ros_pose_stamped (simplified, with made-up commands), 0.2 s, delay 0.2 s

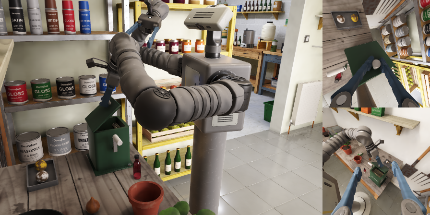R 318 -97 1364, 50 70 -50, 86 -48 19, 98. L 461 27 1144, 30 -41 -86, -21 -91 37, 15. Camera 450 990 1452, -20 -92 -33, -98 21 2
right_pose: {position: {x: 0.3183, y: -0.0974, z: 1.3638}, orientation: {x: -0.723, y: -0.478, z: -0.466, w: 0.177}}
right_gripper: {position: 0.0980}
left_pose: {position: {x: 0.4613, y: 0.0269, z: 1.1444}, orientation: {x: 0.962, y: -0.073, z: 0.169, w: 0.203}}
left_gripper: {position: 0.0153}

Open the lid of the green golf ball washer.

right_pose: {position: {x: 0.3453, y: 0.0143, z: 1.3192}, orientation: {x: -0.777, y: -0.415, z: -0.447, w: 0.155}}
right_gripper: {position: 0.0850}
left_pose: {position: {x: 0.5220, y: 0.0424, z: 1.1636}, orientation: {x: 0.957, y: 0.038, z: 0.058, w: 0.280}}
left_gripper: {position: 0.0002}
